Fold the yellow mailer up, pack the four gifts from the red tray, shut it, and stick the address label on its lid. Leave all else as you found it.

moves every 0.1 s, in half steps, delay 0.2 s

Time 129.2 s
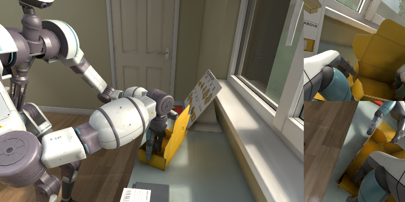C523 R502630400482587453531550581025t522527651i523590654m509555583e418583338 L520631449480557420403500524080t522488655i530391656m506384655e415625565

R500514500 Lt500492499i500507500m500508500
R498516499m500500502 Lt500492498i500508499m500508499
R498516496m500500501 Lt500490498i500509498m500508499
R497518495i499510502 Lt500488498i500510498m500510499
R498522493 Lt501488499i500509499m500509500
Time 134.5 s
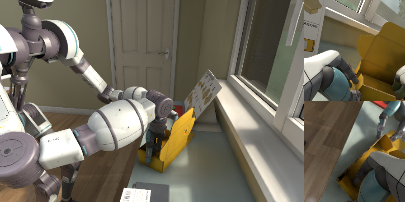C523 R502631399486587454527548583030t522518652i524582652m509554588e417584337 L519631449480557420403500524018t522461653i529419655m506426652e415625565

Li496480495m501503474
Lt500513497m500501491
Lm500500494
hold
L504500501501502498500
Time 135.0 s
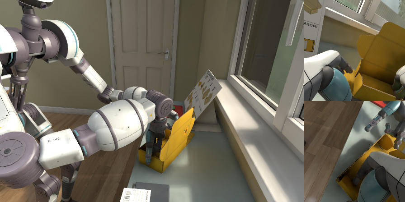C523 R502631399486587454527548583030t522518652i524582652m509554588e417584337 L519631449480557420403500524081t521512652i522375654m508447597e415625565

L507490514505514494500
L513478529510526488500
L518472535511534483500
L517472532512536482500
L517472527512536482500
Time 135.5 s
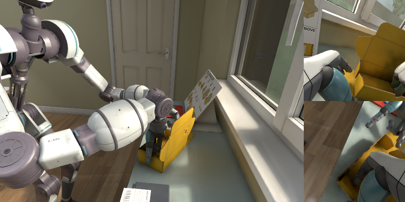C523 R502631399486587454527548583030t522518652i524582652m509554588e417584337 L520629452476561424406504533084t522514652i522373654m508445593e419621568

L518472522512536482500
L519474518511536483500
L517474514513534485500
L508472509514534483500
L499472504512534482500
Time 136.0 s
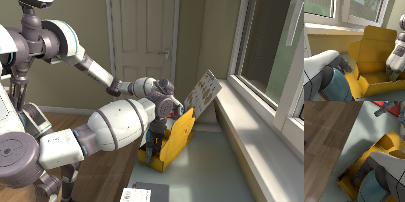C523 R502631399486587454527548583030t522518652i524582652m509554588e417584337 L523622459466573440422513561084t522514652i522373654m508445593e431611571

L494476501512536482500
L493478499513536485500
L494484495513536485500
L498490490514534483500
L501494480512534482500
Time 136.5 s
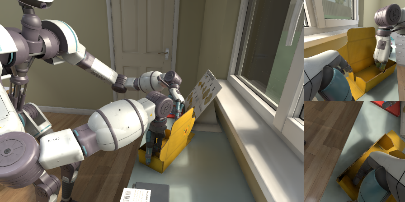C523 R502631399486587454527549583030t522518652i524582652m509554588e417584337 L522616462463584460446516583084t522514652i522373654m508445593e442604569

L504492473512534482500
L505496465513536485500
L506494464514536483500
L505498463512534482500
L506498464512534482500
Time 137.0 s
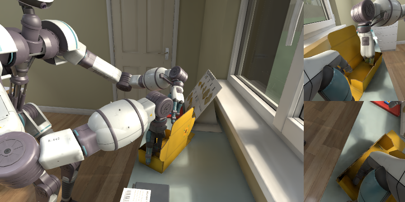C523 R502631399486587454527549583030t522518652i524582652m509554588e417584337 L522614458468593480476513596084t522514652i522373654m508445593e452598561

L504506464511534483500
L505510463512534482500
L505518465514534483500
L508516468514534483500
L510518475512534482500
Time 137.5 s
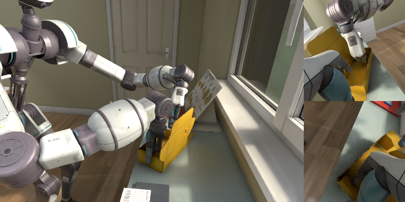C523 R502631399486587454527549583030t522518652i524582652m509554588e417584337 L523614450480598498508504600084t522514652i522373654m508445593e462592549

L514520480512534482500
L515522481512534482500
L514526480512534482500
L512526482512534482500
L511532483512532482500
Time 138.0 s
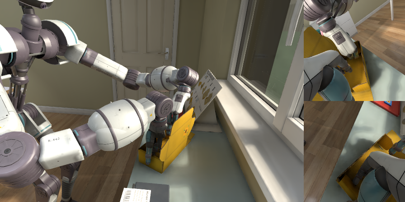C523 R502631399486587454527549583030t522518652i524582652m509554588e417584337 L526619445497599513537489592084t522514652i522373654m508445593e468587539

L507542488511522486500
L502552491509508492500
L499552494
L503544497
L504540498
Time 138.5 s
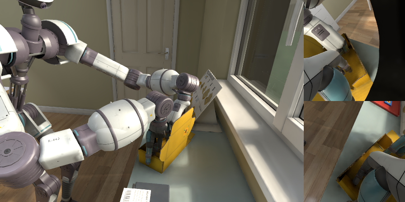C523 R502631399486587454527548583030t522518652i524582652m509554588e417584337 L529627443514597521554475580084t522514652i522373654m508445593e470586533

L503538500
L501540498i499497499
Li499495498
Li499494498
hold
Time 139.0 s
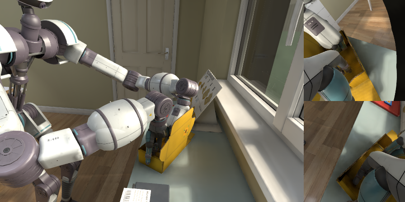C523 R502631399486587453527549583030t522518652i523582652m509554588e417584337 L528632442512598518554478581084t522514652i522374654m508445593e469589533

Li499492497
hold
Li500491497
L501534496
L501534496514498493500i500491496
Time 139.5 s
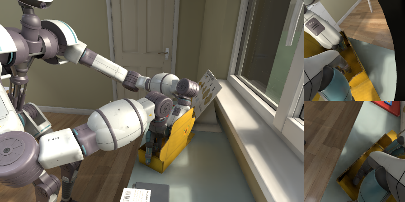C523 R502631399486587453527549583030t522518652i523582652m509554588e417584337 L529633442511598516555480581084t522514652i521374654m508445593e469589533

Li500490496
hold
hold
hold
hold
hold
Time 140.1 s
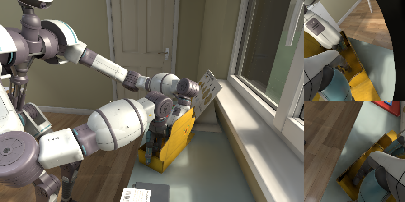C523 R502631399486587453527549583030t522518652i523582652m509554588e417584337 L529632443511598516555481581085t522514652i522372653m508445593e469589533

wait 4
Li500492497
Li500494497
Li500495498
Li500497499
Li500498500
Li500500501
Li500502501
Li500503501
Li500504501
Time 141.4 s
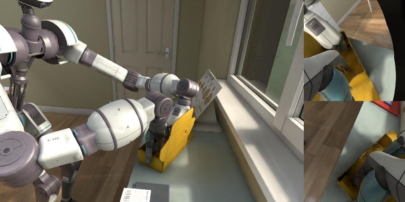C523 R502631399486587453527549583030t522518652i523582652m509554588e417584337 L528632442511598516555481581084t522514652i522374653m508445593e469589533

Li500504501
Li500505501
hold
Li500506501
hold
Li500507502
Li500508502
Li500509502
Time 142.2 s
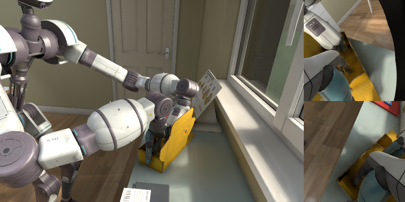C523 R502631399486587454527549583030t522518652i523583652m509555588e417584337 L528632441511598516555481581082t522514652i522377654m508445593e469589533

Li500509502
Li500510502
hold
Li500510502
hold
hold
hold
hold
hold
hold
hold
hold
hold
hold
hold
Li501510502
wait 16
Li500510502
hold
hold
hold
Li500509502
hold
hold
hold
Li500508501
Li500507501
hold
R499522492497502503500t498501500i499511502 Li500510502
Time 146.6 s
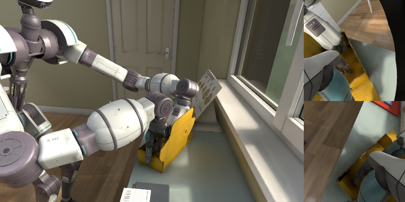C523 R502631399486587454527549583030t522518652i523583652m509555588e417584337 L528632441511598516555481581082t522514652i522378655m508445593e469589533

R502506488495512503500t500501500i500503501
R501490483493522505500t500499500i500500501
R495480478493526505500i500499501
R489476475495526503500t500498501i500497501 Li500509502
R484482479495524503500t500498500i500498500
